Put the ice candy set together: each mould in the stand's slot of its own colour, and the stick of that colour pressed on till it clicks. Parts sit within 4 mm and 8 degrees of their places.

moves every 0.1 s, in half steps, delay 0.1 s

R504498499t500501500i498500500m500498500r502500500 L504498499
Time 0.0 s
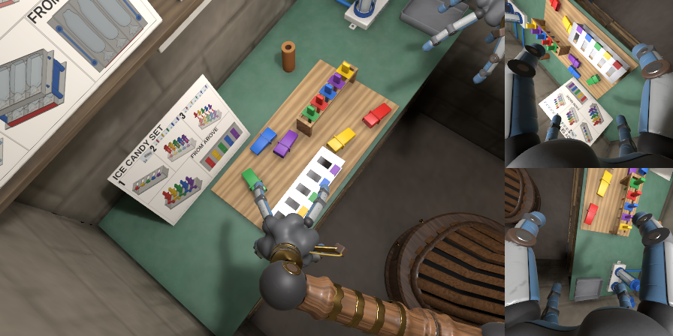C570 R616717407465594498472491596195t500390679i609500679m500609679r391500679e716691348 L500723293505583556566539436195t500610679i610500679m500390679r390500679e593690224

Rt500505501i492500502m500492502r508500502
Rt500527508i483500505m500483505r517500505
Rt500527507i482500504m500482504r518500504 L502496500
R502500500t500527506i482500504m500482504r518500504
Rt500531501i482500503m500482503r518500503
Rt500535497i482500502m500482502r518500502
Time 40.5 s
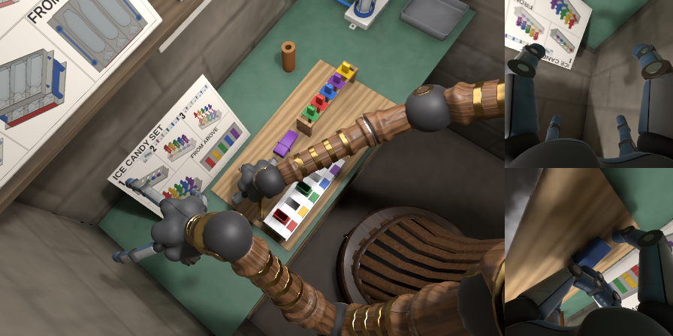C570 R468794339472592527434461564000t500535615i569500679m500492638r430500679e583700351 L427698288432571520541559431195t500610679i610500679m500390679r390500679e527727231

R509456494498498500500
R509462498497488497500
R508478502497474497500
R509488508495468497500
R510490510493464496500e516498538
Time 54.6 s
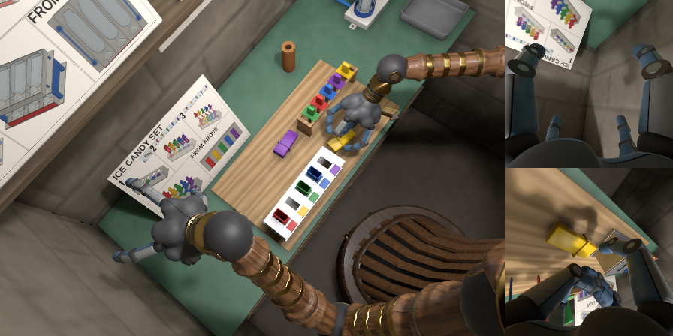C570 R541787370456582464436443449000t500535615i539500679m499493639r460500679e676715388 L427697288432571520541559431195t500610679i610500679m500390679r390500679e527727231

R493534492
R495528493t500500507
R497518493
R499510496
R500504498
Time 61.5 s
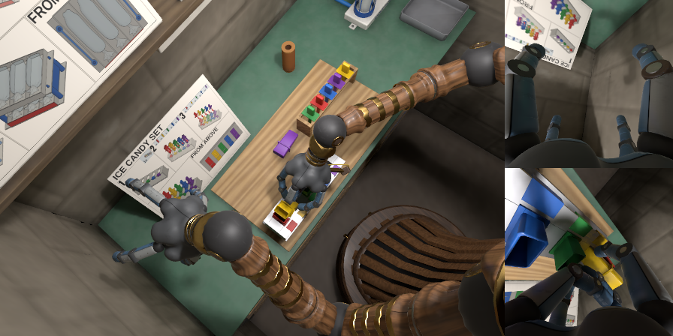C570 R503773317467585459446447434000t500535615i528500679m499493639r472500680e623710384 L427698288432571520541559431195t500610679i610500679m500390679r390500679e527727231

Rt500499507
hold
Rt500499505
Ri507500499r493500499
hold
Rt500499506i507500499r493500499
Ri508500500r493500500
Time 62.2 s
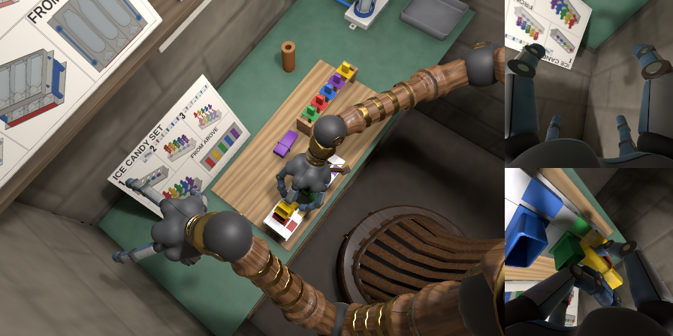C570 R503773317467585459446447434000t500535615i533500678m499493639r467500679e623710384 L427698288432571520541559431195t500610679i610500679m500390679r390500679e527727231

Rt500499507
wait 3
Rt500499505
hold
hold
R507478504t500499506
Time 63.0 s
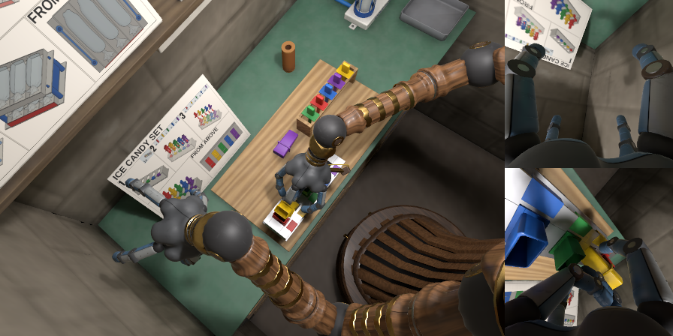C570 R503773317467585459446447434000t500535615i540500679m499493640r461500679e623710384 L427698288432571520541559431195t500610679i610500679m500390679r390500679e527727231

R510454508
R510434510498500502500t500500507
R505424503495500503500m501493489
R491428486492500507500
R476440468490500508500t500499507e475488501
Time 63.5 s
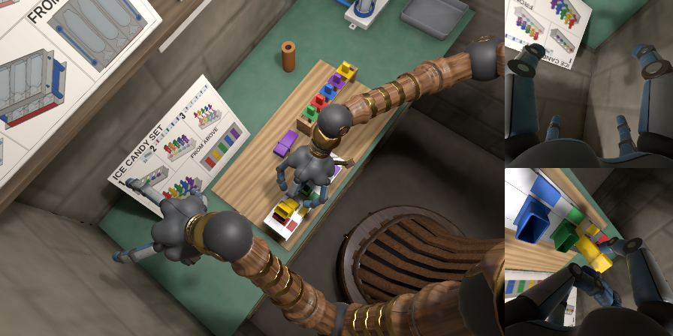C570 R504758318465583457447444436000t500535615i540500679m500493639r461500679e624708388 L427697288432571520541559431195t500610679i610500679m500390679r390500679e527727231

R475462462492500507500t500499505m500493489
R480480469494500507500
R491492484
R501496496498500502500t500499506
R504498501
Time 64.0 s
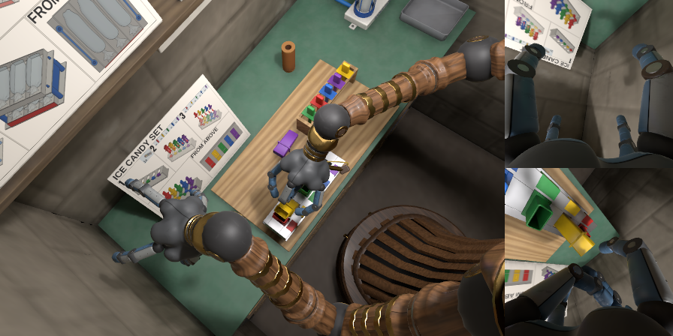C570 R498751310461579453450439439000t500535615i540500679m499493639r461500679e620707386 L427698287432571520541559431195t500610679i610500679m500390679r390500679e527727231

Rt500499507
Rm501493490
hold
R500504498500498500500
R499514496500496500500t500499505
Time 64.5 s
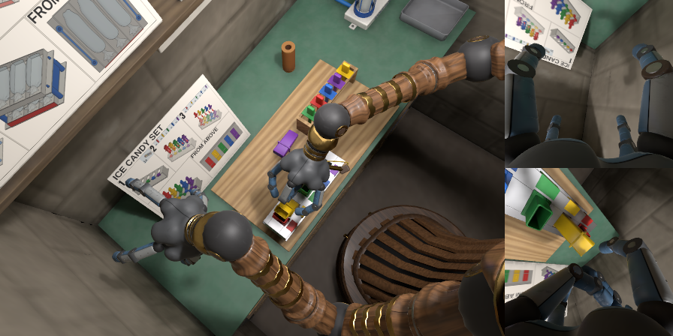C570 R498751310461579452450438439000t500535615i540500679m500493640r461500679e620707386 L427698288432571520541559431195t500610679i610500679m500390679r390500679e527727231

R495526493500496502500
R494534489
R496536489t500499506
R498532491
R497524493t500500507m500493489
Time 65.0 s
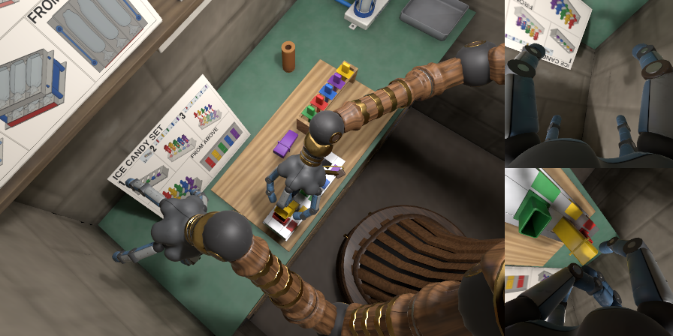C570 R496759308462578451452438438000t500535615i540500679m500493639r461500679e619709383 L427698288432571520541559431195t500610679i610500679m500390679r390500679e527727231

R499514494
R501506496t500499507
R502502498
Rt500499505
hold
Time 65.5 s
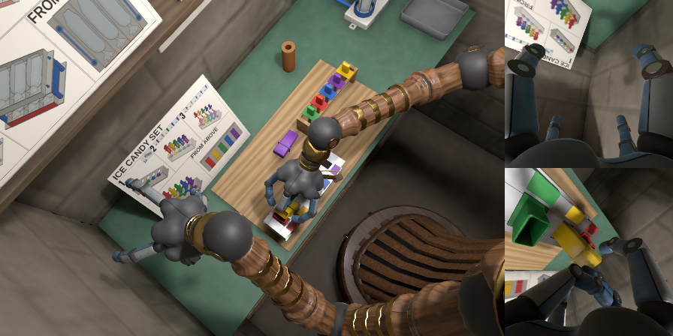C570 R495762307462578451452438438000t500535615i540500679m500493640r461500679e619710382 L427698288432571520541559431195t500610679i610500679m500390679r390500679e527727231

hold
Rt500499506i493500501r507500501
hold
Rt500499507i493500501r507500501
Ri492500499r508500499
hold
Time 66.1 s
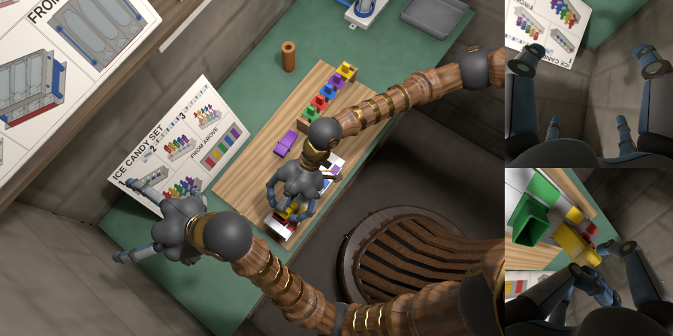C570 R495762307462578451452438438000t500535615i533500680m500493639r468500680e619710382 L427698288432571520541559431195t500610679i610500679m500390679r390500679e527727231

hold
Rt500499505i494501499r505500499
Ri492501499r507499498
Ri490501498r509499497
Rt500499506i488501496r511499496
Ri487501494r513499494
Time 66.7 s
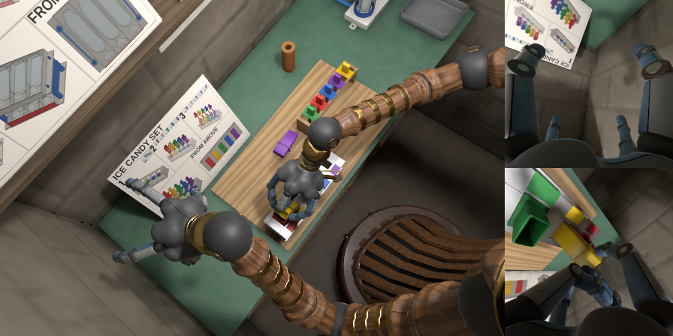C570 R495762307462578451452438438000t500535615i529500681m499493639r470500680e619710382 L427698288432571520541559431195t500610679i610500679m500390679r390500679e527727231

Rt500500507i489500494r514499493
R502494500t500499504i501500500m500499498r502499499
R502476498r501500500
R504454499i499500500e486482516
R504434501t500499501i497500499m501499498r501501500
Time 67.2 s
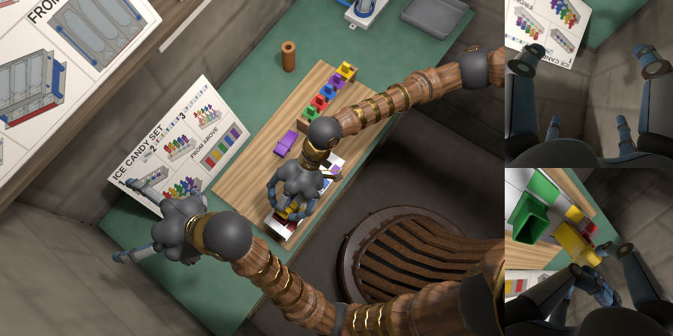C570 R495760307462578451452438438000t500535615i531500681m499494640r470499680e618710382 L427698288432571520541559431195t500610679i610500679m500390679r390500679e527727231

R503424503502500498500
R512444511505500495500
R520474521510502492500
R522504523510502492500
R517520518510502492500
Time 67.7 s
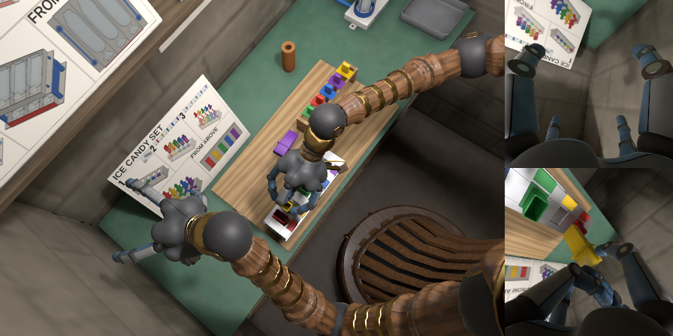C570 R497746310464582455449442436000t500534614i530500681m500494640r470500681e615704388 L427698288432571520541559431195t500610679i610500679m500390679r390500679e527727231

R510516508
hold
R504498501
hold
hold
